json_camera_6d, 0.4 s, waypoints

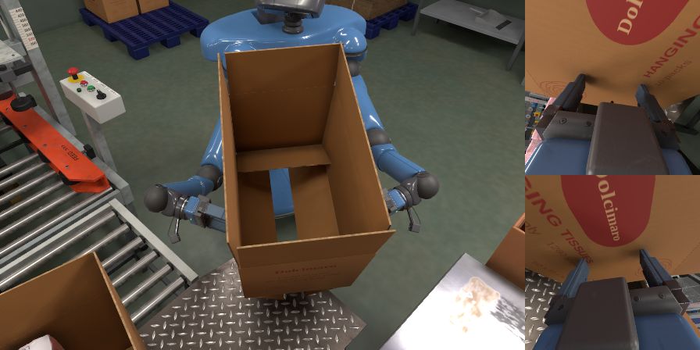R -85 132 1046, 94 30 -15, 0 -44 -90, 94. L 261 125 1045, -88 43 -18, -1 37 93, 94. Camera 1155, -1 -72 -70
{"right": {"position": [-0.085, 0.132, 1.046], "rotation": [0.332, -0.845, 0.419, -0.001, -0.444, -0.896], "gripper": 0.094}, "left": {"position": [0.261, 0.125, 1.045], "rotation": [-0.466, -0.823, 0.324, -0.006, 0.370, 0.929], "gripper": 0.094}}

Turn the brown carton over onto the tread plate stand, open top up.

{"right": {"position": [-0.090, 0.171, 1.042], "rotation": [0.450, -0.741, 0.499, -0.007, -0.562, -0.827], "gripper": 0.094}, "left": {"position": [0.223, 0.164, 1.044], "rotation": [-0.580, -0.705, 0.408, 0.001, 0.500, 0.866], "gripper": 0.094}}
